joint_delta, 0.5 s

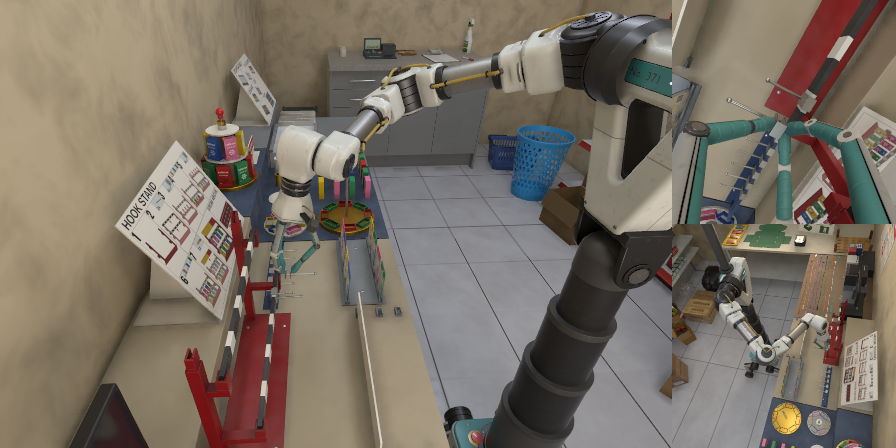R joints 66 41 -84 103 61 -81 64, 608 -166 187, 17 0 -99, 99 -1 17, 6, tips 0 -18 198, 3 3 199, -5 3 199. Torso joints 523. Base. Camera 531 526 760, -5 -83 -55, -100 6 0

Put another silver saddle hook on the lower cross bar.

R519350486400496480546511t500518494i477484487m523486488 B500500500
